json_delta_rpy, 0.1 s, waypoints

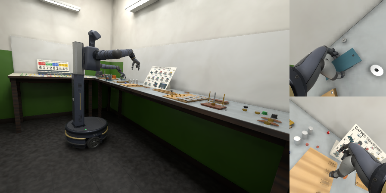R 461 -388 1027, 0 0 -100, 100 -6 0, 54, tips 15 -1 124, 15 92 124, 6 44 74, -10 40 66, -21 39 60. L 720 314 836, 1 0 -100, -99 11 -1, 53, tips 15 -11 124, 23 -79 126, 6 -79 125, -10 -42 56, -22 -42 51. Base. Camera -576 -1758 1025, 65 73 -19, 75 -65 8

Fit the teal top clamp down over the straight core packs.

{"right": {"position": {"x": 19.7, "y": 14.5, "z": 0.5}, "rotation": {"roll": 0.0, "pitch": 0.0, "yaw": 12.9}, "grip": 0.41, "thumb": {"thumb_x": 0.0, "thumb_y": 11.2, "thumb_z": -9.7}, "index": {"index_x": 0.6, "index_y": -12.2, "index_z": -12.8}, "middle": {"middle_x": 0.0, "middle_y": 0.1, "middle_z": 0.3}, "ring": {"ring_x": 0.0, "ring_y": 0.1, "ring_z": -0.1}, "little": {"little_x": -0.1, "little_y": 0.2, "little_z": -0.5}}, "left": {"position": {"x": 0.1, "y": -0.1, "z": 11.7}, "rotation": {"roll": -0.1, "pitch": -0.1, "yaw": 0.0}, "grip": 0.40, "thumb": {"thumb_x": 0.9, "thumb_y": -10.3, "thumb_z": -0.6}, "index": {"index_x": -0.2, "index_y": 4.5, "index_z": -1.1}, "middle": {"middle_x": -0.1, "middle_y": 5.5, "middle_z": -1.0}, "ring": {"ring_x": -0.2, "ring_y": -0.2, "ring_z": -0.2}, "little": {"little_x": 0.7, "little_y": 0.9, "little_z": 1.7}}, "base": {"forward": 0.2, "left": 0.0, "turn_left": 0.0}}
